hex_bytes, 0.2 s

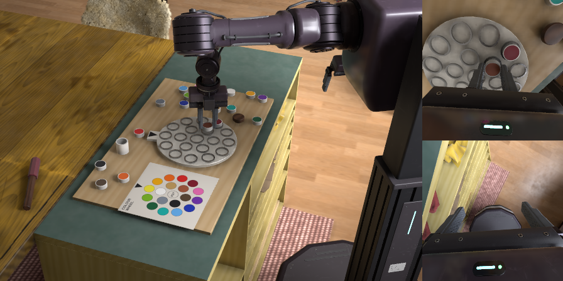R 438 1014 1629, -6 96 26, 98 1 20, 110. L 5 1045 1455, 0 100 -1, 100 0 9, 30. Base. Camera 1100, 1 61 80, 100 -2 0

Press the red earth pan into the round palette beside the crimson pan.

800800800800800800000800800800800800800D12800800800
